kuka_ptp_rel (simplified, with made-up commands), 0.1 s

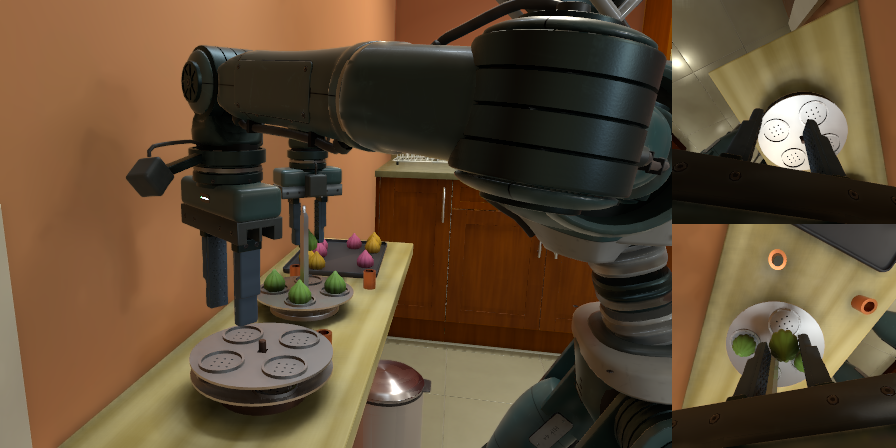R joints 99 22 -97 94 -82 86 -60, 458 -49 973, 0 0 -100, -76 -65 0, 32. L joints 110 73 -102 110 -83 93 -88, 408 358 1004, 2 0 -100, 82 -57 2, 46. Torso joints 379. Base. Camera 188 800 1188, 24 -95 -21, -97 -25 1

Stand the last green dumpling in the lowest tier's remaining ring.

R: PTP_REL {A1 -0.43, A2 0.15, A3 -0.22, A4 0.18, A5 -0.43, A6 -0.36, A7 0.03}
R: GRIP(30.9)
